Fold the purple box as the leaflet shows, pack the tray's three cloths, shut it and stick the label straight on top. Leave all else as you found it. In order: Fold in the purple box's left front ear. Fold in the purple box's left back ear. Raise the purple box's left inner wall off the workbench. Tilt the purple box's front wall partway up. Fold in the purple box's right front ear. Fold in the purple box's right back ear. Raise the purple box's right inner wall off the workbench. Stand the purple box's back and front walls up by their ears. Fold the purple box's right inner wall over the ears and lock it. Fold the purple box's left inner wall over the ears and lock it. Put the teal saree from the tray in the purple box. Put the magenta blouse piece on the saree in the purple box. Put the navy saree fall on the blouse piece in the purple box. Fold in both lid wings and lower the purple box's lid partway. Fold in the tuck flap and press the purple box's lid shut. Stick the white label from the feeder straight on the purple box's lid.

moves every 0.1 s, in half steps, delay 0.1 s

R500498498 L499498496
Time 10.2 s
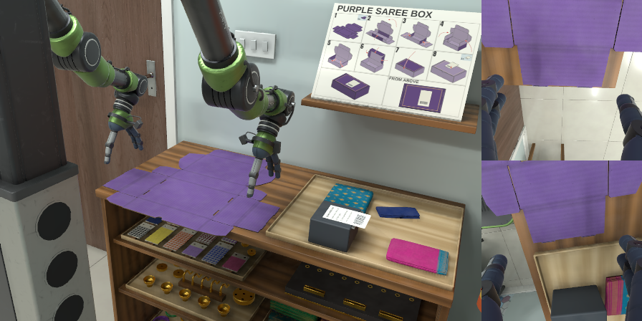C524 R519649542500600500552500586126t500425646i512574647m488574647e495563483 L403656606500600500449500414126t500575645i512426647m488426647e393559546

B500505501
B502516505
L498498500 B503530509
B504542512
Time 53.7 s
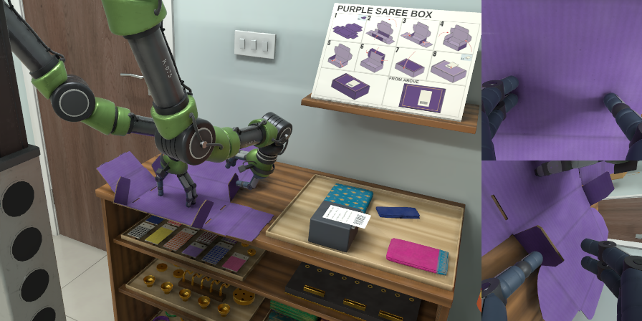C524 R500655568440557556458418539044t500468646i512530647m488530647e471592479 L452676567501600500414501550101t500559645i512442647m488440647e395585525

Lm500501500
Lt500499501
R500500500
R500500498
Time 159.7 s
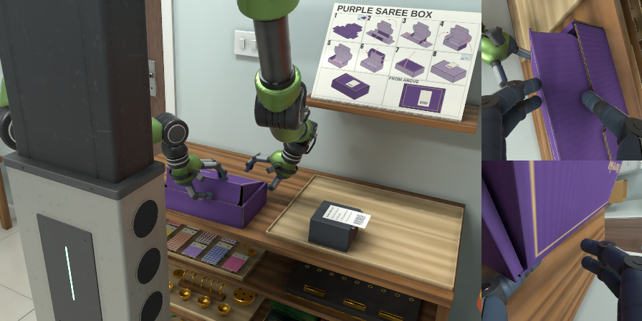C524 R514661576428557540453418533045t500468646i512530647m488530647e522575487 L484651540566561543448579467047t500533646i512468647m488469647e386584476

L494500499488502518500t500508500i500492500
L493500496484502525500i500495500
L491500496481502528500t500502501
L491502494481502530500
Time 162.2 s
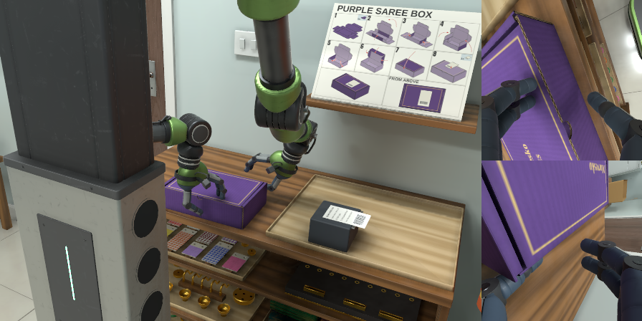C524 R514661576428557540454418533044t500469645i512530647m488530647e522575486 L481663537541587526426549453060t500539645i512463646m488462647e400588485

L501452504i500502500
L502462502i500496500
Rt500499500
Li500495500
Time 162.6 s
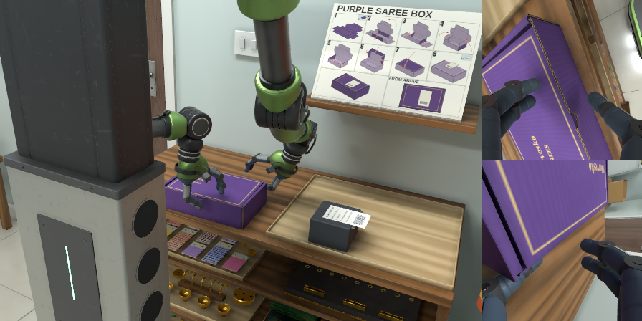C524 R514661576428557540454418533044t500469645i512530647m488530647e522575486 L481658537541588526426548453058t500539645i512467646m488462647e399588484

hold
hold
R525498487500504500500 L509480496495514497500t500496500i500504500m500504500
R557498476500508500500t500504500i500496500m500496500 L520462494491528496500t500495500m500505500
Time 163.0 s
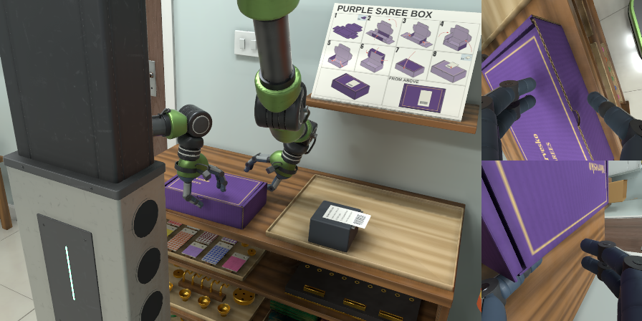C524 R514661576428557540454418533045t500468645i512530647m488530647e522575486 L481657537541588526426548453060t500539645i512462646m488462647e399588484

R594498466504514499500i500495500m500495500 L530452497488540491500t500495500i500505500m500505500
R620498462508516500500t500504500i500495500 L534454504488544489500t500495500i500505500m500505500
R635496459512518501500t500504500i500496500m500496500 L540462515493544486500i500503500m500503499
R640496454512518501500t500506499i500495499m500495499 L542470524495544485500t500488497i500509499m500510498
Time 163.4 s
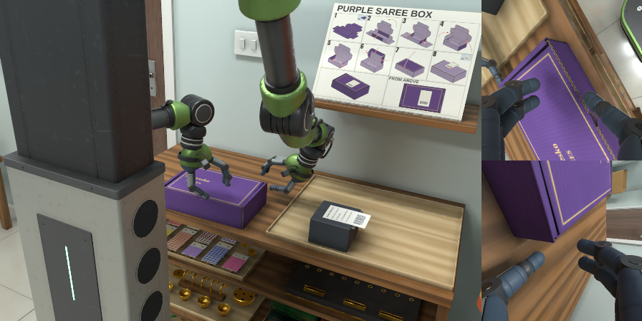C524 R529661571432556547456417535037t500472645i512526647m488526646e526576482 L486650537549587511420549466049t500533645i512468646m488467647e402588486

R639494450513516499500t500502500i500499500m500498500 L544480533498544483500t500497500i500502500m500503500
R638492445511514496500t500506499i500494499m500495499 L546486539498544481500t500501500m500500501
R635492439509512496500t500499501i500501501m500501501 L545492543498546481500i500497501m500497501
R633492432510510494500 L545496545498546481500
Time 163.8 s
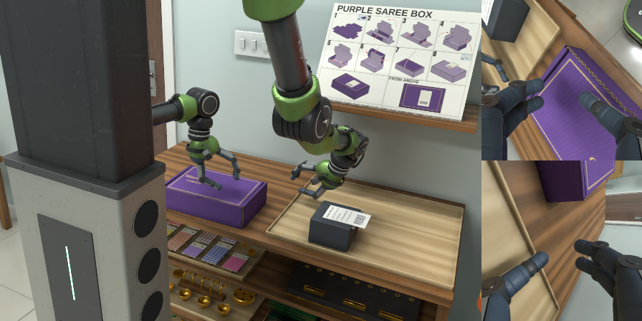C524 R552660563436553556459415533028t500477645i512522646m488522646e533577476 L493647542558582496419557485042t500530645i512471646m488471647e408588490

R630490427508510494500 L544498549497546485500
R625488420508512492500i500502500m500501500 L544500549497546487500
R620488415510514494500 L544500551496546489500
R614490405509516496500 L541502553496546491500
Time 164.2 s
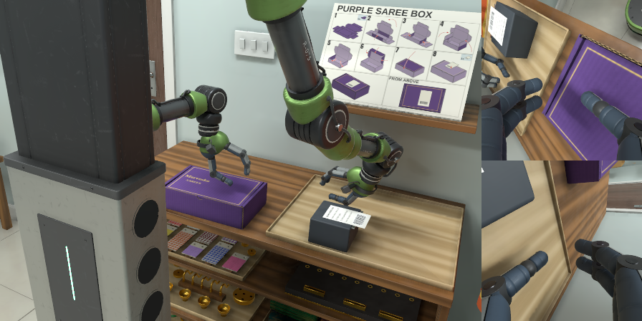C524 R575659550442552563458415531032t500475646i512524647m488524647e541577469 L502647550561576476423564507045t500532645i512469647m488470647e420587501

R608490398512518503500 L541500555495546493500
R599490389513522507500 L540500556495548495500
R585492380515524514500 L538498558495548497500
R571494371516526518500 L536498556497548497500
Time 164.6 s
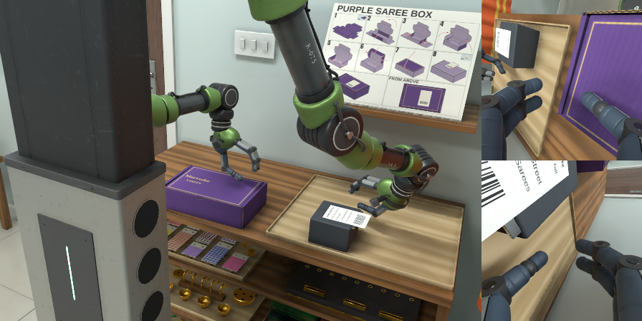C524 R590657535448547571462412530032t500475646i512524647m488524647e545577463 L508647558556573460429567522045t500532645i512469647m488470647e429584511

R542500360517526524500 L535496553497548497500
R515506356517526526500 L530496548499544496500
R479514360515522526500 L519494535501532496500
R453518372513518524500
